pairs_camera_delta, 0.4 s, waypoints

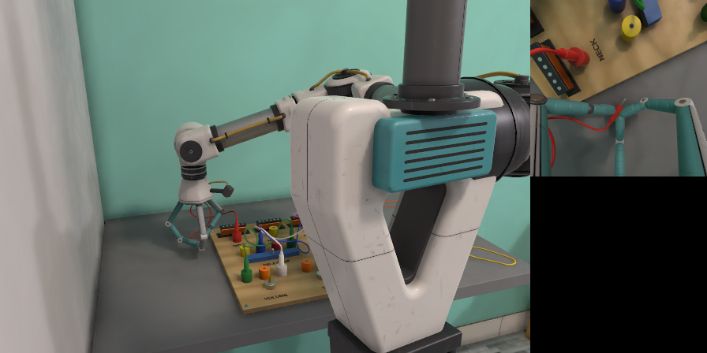R -165 193 1066, 1 95 31, -62 25 -74, 5, tips 0 -12 165, 4 5 165, -5 6 165. Base. Camera 516, -1 -95 -31

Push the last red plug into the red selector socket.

position x=+21 y=-98 z=-29 rotation rx=+3.7 ry=-3.0 rz=+4.2 grip=-3 thumb thumb_x=+0 thumb_y=+13 thumb_z=-7 index index_x=-13 index_y=-11 index_z=-10 middle middle_x=+12 middle_y=-10 middle_z=-9 | base forward=+0 left=-1 turn_left=+0.0
